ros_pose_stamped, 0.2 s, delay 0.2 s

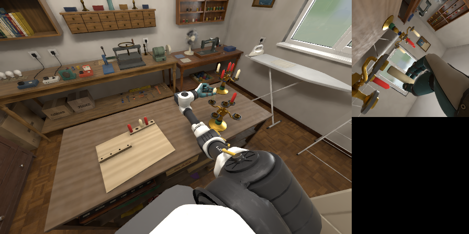R 431 -655 248, -63 -78 3, 77 -63 -6, 15, tips 16 30 126, 22 60 126, 4 60 129, -10 40 66, -21 40 59. Base. Head -37 46. Camera 56 -55 696, 55 -42 -72, -61 -79 0
pose: {position: {x: 0.4312, y: -0.6547, z: 0.2477}, orientation: {x: 0.621, y: 0.319, z: -0.656, w: 0.288}}
gripper: {position: 0.0149}
thumb: {thumb_x: 0.0159, thumb_y: 0.0300, thumb_z: 0.1258}
index: {index_x: 0.0221, index_y: 0.0598, index_z: 0.1262}
middle: {middle_x: 0.0044, middle_y: 0.0599, middle_z: 0.1286}
ring: {ring_x: -0.0097, ring_y: 0.0401, ring_z: 0.0661}
little: {little_x: -0.0215, little_y: 0.0395, little_z: 0.0594}
base: {forward: 0.0000, left: 0.0000, turn_left: 0.000}
head: {pan: -0.653, tilt: 0.800}

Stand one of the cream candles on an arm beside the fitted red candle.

pose: {position: {x: 0.4312, y: -0.6539, z: 0.2339}, orientation: {x: 0.618, y: 0.318, z: -0.659, w: 0.289}}
gripper: {position: 0.0002}
thumb: {thumb_x: 0.0166, thumb_y: 0.0551, thumb_z: 0.1172}
index: {index_x: 0.0208, index_y: 0.0445, index_z: 0.1205}
middle: {middle_x: 0.0047, middle_y: 0.0511, middle_z: 0.1252}
ring: {ring_x: -0.0097, ring_y: 0.0401, ring_z: 0.0659}
little: {little_x: -0.0212, little_y: 0.0395, little_z: 0.0587}
base: {forward: 0.0000, left: 0.0001, turn_left: 0.000}
head: {pan: -0.652, tilt: 0.800}
